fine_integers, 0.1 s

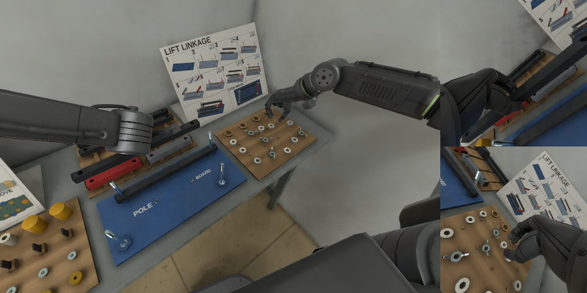R 516 -365 121, 0 0 -100, 84 53 0, 20, tips 13 23 104, 20 55 105, 5 55 105, -8 34 55, -17 33 50. L 506 51 147, 12 2 -99, -96 -25 -13, 15, tips 13 -25 104, 20 -53 105, 6 -53 105, -8 -34 48, -18 -35 43. Base. Head -20 50. Camera 126 -28 541, 60 -22 -77, -34 -94 0
51565,-36491,12137,15132,27487,4,1960,1287,2304,10421,1960,5499,10508,502,5548,10530,-793,3430,5515,-1745,3261,5007,50576,5135,14702,-24085,18622,-1281,1537,1257,-2542,10433,1963,-5330,10515,555,-5349,10509,-807,-3429,4785,-1818,-3475,4287,0,0,0,-3521,8692

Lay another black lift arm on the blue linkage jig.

51553,-36489,12136,15132,27477,2,1990,1300,2252,10416,1958,5505,10506,500,5554,10528,-796,3444,5463,-1772,3310,4956,44095,3173,16154,-24197,18544,-1021,65,1380,-4130,9933,1895,-4647,10261,507,-4593,10216,-812,-3439,4772,-1792,-3479,4278,-1,-4,1,-3512,8690
